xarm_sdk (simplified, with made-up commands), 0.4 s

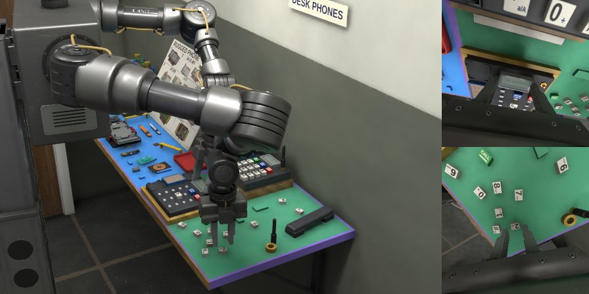R 368 -275 41, 0 0 -100, 99 -10 0, 28. L 388 -5 48, -27 -5 -96, 19 -98 0, 65. Base. Camera 28 -1367 881, 26 85 -45, 96 -30 0
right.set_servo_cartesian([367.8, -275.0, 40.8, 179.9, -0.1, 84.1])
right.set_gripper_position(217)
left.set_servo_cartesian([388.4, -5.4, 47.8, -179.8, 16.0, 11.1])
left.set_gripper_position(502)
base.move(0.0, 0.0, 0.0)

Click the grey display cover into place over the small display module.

right.set_servo_cartesian([367.1, -274.6, 17.2, 180.0, -0.1, 84.1])
left.set_servo_cartesian([388.6, -5.6, 46.6, -179.8, 16.0, 11.1])
left.set_gripper_position(618)
